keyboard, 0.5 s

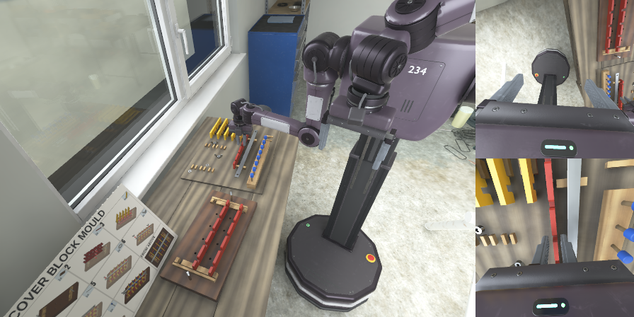R -22 790 1007, 0 100 0, 96 0 -27, 20. L 229 375 425, 0 100 0, -80 0 60, 110. Base. Camera 854, -4 66 75, 100 5 0

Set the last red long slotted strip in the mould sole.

R> f20
